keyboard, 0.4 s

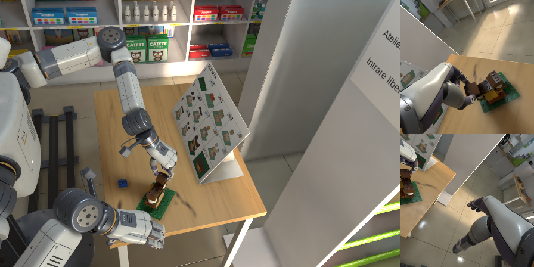R -66 768 357, 0 100 0, 97 0 25, 96, tips 15 -12 123, 21 106 124, 4 106 125, -13 107 122, -28 104 102. L -16 917 653, 0 100 0, -92 0 39, 15, tips 15 -25 124, 16 -66 125, 6 -45 63, -10 -42 56, -22 -42 51. Base. Camera 1035, 9 72 68, 99 -12 0

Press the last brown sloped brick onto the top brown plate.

L> f1 s1 x15 thumb 1 0 0 ring 1 -1 -1
